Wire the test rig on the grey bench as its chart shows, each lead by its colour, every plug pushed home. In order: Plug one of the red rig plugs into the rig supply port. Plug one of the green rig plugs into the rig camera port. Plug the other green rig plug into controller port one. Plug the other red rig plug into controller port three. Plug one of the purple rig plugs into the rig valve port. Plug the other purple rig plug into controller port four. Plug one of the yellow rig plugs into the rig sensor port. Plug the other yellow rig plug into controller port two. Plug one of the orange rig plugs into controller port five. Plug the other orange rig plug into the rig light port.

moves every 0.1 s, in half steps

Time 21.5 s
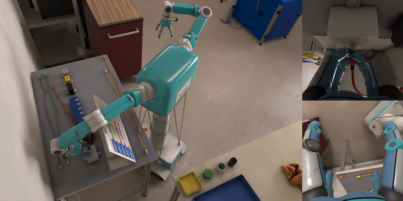C552 R545775641500600500444500417126t500427623i572500623m500572623r428500623e616736648 L428832409561574527423549541004t500503620i506500622m500485621r485500621e450749411

L507502503m499535470r536501469
L507506503m499535470r536501469
L507510503m499535470r536501469
L507512503m499535470r536501469
L507510503m499535470r536501469
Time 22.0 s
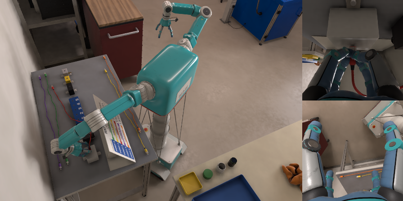C552 R545775641500600500444500417126t500427623i572500623m500572623r428500623e616736648 L427833409561574527423548541004t500503620i506500622m500485621r485500621e450749411

Lm499535470r536501469
Lm499535470r536501469
Lm499535470r536501469
Lm499535470r536501469
Lm499535470r536501469
L504500502m499535470r536501469
L502492501m499535470r536501469
L507490503m499535470r536501469
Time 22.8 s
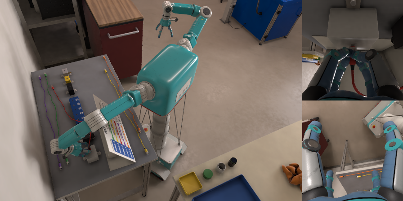C552 R545775641500600500444500417126t500427623i572500623m500572623r428500623e616736648 L427833409561574527423549541004t500503620i506500622m500485621r485500621e450749411

L514492507m499535470r536501469
L514498507m499535470r536501469
L511502505m500535469
L511506505
L510508507
